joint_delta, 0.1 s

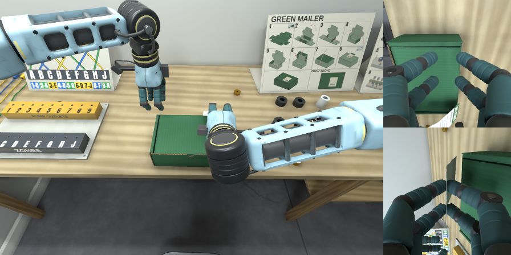R joints 89 30 -103 132 -158 98 106, 475 -59 169, 86 -3 -51, -51 2 -86, 0, tips 19 -6 130, 19 5 130, -19 4 131, -19 -7 131. L joints 106 29 -105 84 -75 84 52, 525 121 171, 0 0 -100, 100 0 0, 22, tips 19 19 131, 19 -19 131, -19 -19 131, -19 19 131. Torso joints 712. Base. Head 2 52. Camera 130 2 555, 62 2 -79, 3 -100 0

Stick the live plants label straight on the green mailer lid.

R549390481471557530561500t500509496i500489494m500485492r500517491 L500500500500500500500499t500500500i500500500m500501499r500501500 B500500500
